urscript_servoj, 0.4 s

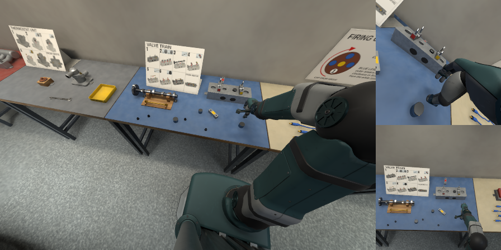R joints 3 9 134 -9 0, 541 -12 108, 16 -1 -99, 98 -6 16, 49, tips 15 15 124, 22 79 125, 4 79 125. Torso joints 602. Base. Camera 7 191 680, 52 14 -84, 26 -97 0
servoj([0.0567, 0.1597, 2.3302, -0.1564, 0.0061])
rq_move(125)
set_thumb([0.015, 0.015, 0.124])
set_index([0.022, 0.079, 0.125])
set_middle([0.004, 0.079, 0.125])
set_torso([0.602])
set_base([0.000, 0.000, 0.0000])

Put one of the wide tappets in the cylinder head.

servoj([0.0816, 0.2164, 2.3308, -0.0523, 0.0015])
